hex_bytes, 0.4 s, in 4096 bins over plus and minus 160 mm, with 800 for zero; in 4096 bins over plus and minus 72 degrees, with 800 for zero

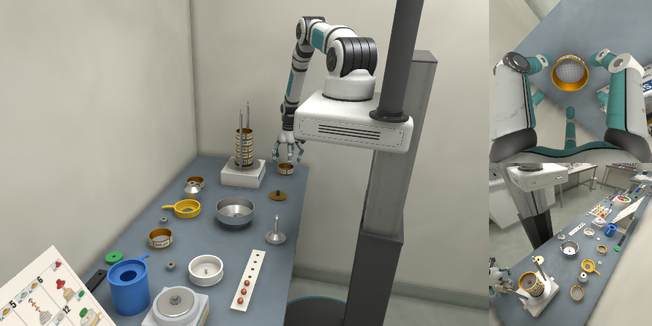R 215 666 1560, 0 100 0, -97 0 23, 102, tips 0 -59 147, 56 -18 147, 34 48 147, -35 48 147, -56 -18 147. Base. Camera 749, 0 41 91, 100 -1 0

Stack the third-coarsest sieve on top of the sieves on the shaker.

7F08029DE8008008006F48008658007A58248007C87B28008347B680085A827800800800800
